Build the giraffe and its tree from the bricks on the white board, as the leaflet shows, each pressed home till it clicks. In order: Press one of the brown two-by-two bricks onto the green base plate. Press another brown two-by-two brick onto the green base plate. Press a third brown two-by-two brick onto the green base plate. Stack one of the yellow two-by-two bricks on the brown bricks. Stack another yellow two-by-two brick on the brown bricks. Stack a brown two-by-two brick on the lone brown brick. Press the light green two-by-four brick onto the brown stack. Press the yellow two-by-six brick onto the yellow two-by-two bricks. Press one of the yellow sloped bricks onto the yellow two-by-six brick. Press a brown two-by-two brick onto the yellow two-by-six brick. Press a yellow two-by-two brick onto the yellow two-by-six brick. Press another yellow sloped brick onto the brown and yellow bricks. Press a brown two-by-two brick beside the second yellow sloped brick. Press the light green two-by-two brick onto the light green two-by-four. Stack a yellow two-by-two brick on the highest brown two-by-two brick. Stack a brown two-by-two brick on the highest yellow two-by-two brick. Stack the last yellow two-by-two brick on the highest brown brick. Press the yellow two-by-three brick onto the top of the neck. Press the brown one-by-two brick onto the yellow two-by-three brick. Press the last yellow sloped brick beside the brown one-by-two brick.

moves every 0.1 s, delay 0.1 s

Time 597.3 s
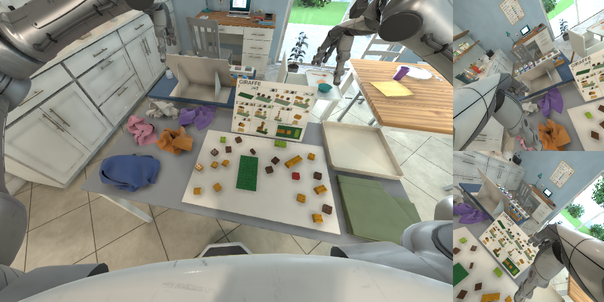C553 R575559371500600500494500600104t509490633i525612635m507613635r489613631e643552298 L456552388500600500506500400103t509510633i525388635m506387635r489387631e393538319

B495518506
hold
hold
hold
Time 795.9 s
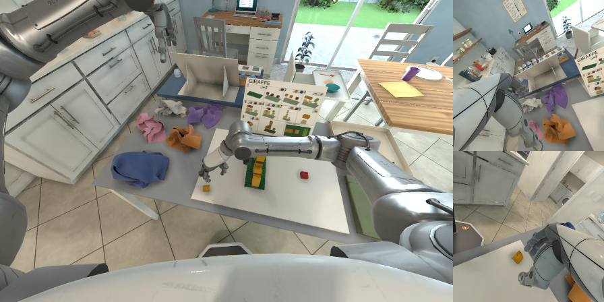C553 R487655330501600499404501473046t514520634i526582635m507582635r489544571e596595320 L456552388500600500506500400103t509510633i525388635m506387635r489387631e389538317

R474529489501517501500
R484523493502511501500
R492518496502506501500
R498511498
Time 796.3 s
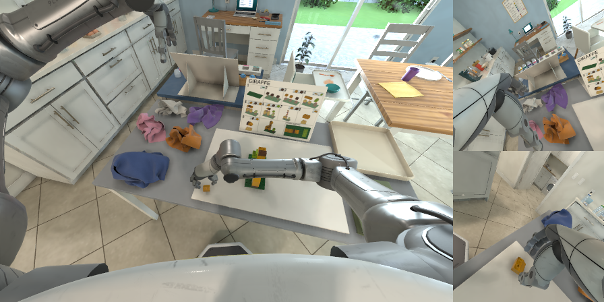C553 R478666327501600499400501494046t514520634i526582635m507582635r489544571e588611311 L456552388500600500506500400103t509510633i525388635m506387635r489387631e389538317

R500505498
hold
hold
hold
hold
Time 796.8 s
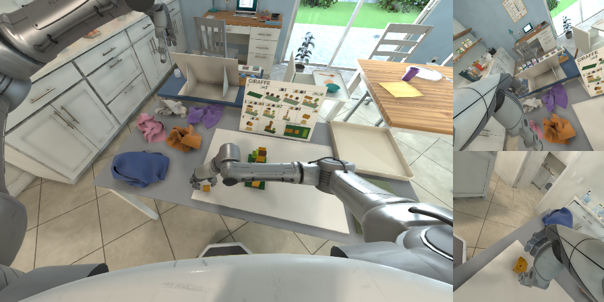C553 R477668326500600500400500495046t514520634i526582635m507582635r489544571e587613309 L456552388500600500506500400103t509510633i525388635m506387635r489387631e389538317

hold
R502500500
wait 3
R500508499t501503500i500497500m500497500
R500516499t501507500i500493500m500494500
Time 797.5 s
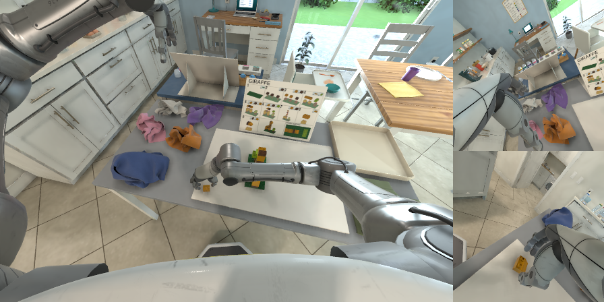C553 R478668327500600500400500495046t514520634i526582635m507582635r489544571e587613309 L456552388500600500506500400103t509510633i525388635m506387635r489387631e389538317

R500515499t502510500i500490500m500491500
R501509499t502510500i500489500m500489500
R501504499t500502500i499499500m500499500
Rt501512497i499495498m500495498r500500498
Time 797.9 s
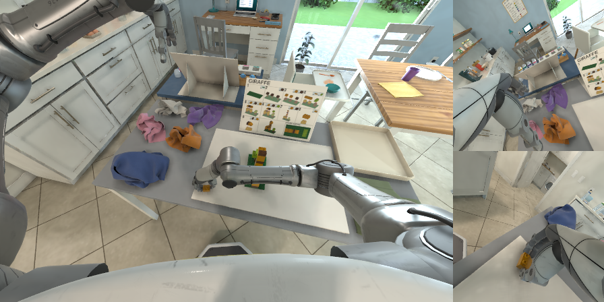C553 R478674327500600500400500495029t515528634i526573635m507574635r489544571e587615308 L456552388500600500506500400103t509510633i525388635m506387635r489387631e389538317

Rt502524492i498489496m500491495r500500497
Rt503529490i498485496m500486495r500500497
R500498499t502527490r500500497
R500495499t502528490i498484496m499486495r500500497
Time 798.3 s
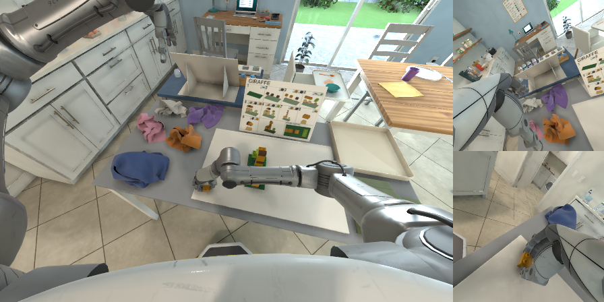C553 R478675327500600500400500495026t515531633i525573635m507573634r489544568e587616307 L456552388500600500506500400103t509510633i525388635m506387635r489387631e389538317

R502488500t502528490r500500497
R505479501t502528490r500500497
R515470505500502500500t502528490r500501497
R525462509500503500500t502529489r500501497
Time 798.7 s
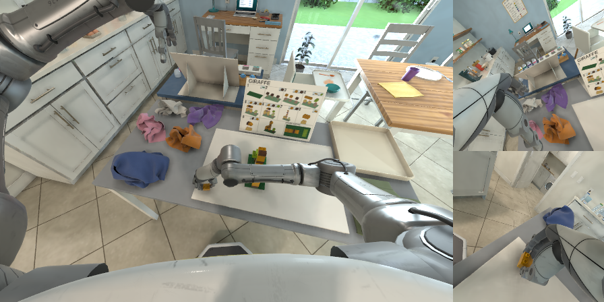C553 R478671327500600500400500495026t515530633i525572635m507573634r489544565e588614309 L456552388500600500506500400103t509510633i525388635m506387635r489387631e389538317

R535454513500504500500t502529489r500501497
R542449515499505500500t502529489r500501498
R546447517499505500500t502528490
R546447518500505499500t502528490r500501499
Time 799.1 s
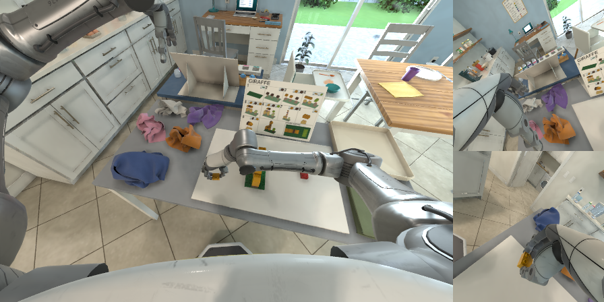C553 R492651332500600500400500501026t515531633i525572635m507573634r489545561e602603311 L456552388500600500506500400103t509510633i525388635m506387635r489387631e389538317

R548448518500505499500t502528490
R549450519499505499500t502528490
R549455519499506500500t502528490
R548462519499506500500t502528490
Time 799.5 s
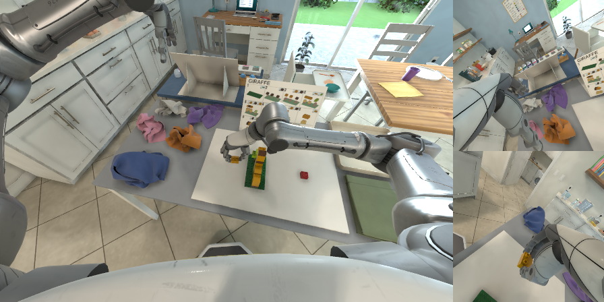C553 R513630341500600501400500509026t515531633i525572635m507573634r489546560e620584310 L456552388500600500506500400103t509510633i525388635m506387635r489387631e389538317

R545477517499505500500t501528490
R540492516499504499500t501528490
R534507513500504499500t501528490
R527516510500504499500t501528489
